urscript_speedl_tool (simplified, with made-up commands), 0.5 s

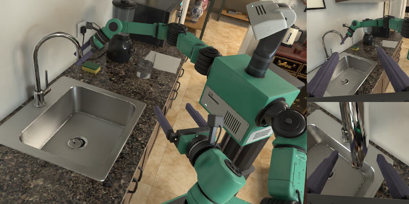R -250 598 1048, -67 72 -20, -29 0 96, 80. L 125 392 502, -33 8 94, 95 0 33, 80. Camera 992, 11 60 79, 98 -18 0

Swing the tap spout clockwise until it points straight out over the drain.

right: speedl(in_tool([0.002, -0.001, 0.008, 0.00, 0.00, 0.00]), a=5)
right: rq_move(0)
left: speedl(in_tool([0.000, 0.001, 0.000, 0.00, 0.00, 0.00]), a=5)
left: rq_move(0)
